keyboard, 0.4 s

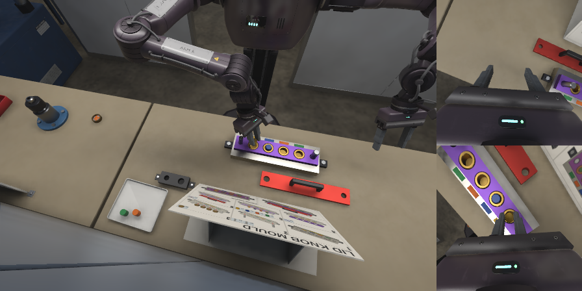R 102 681 380, 23 94 -25, -73 0 -69, 19. L 513 624 321, 4 87 -50, -100 0 -8, 70. Base. Camera 767, -4 88 47, 100 4 0

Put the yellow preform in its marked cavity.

R> a2 f6 w1 x6
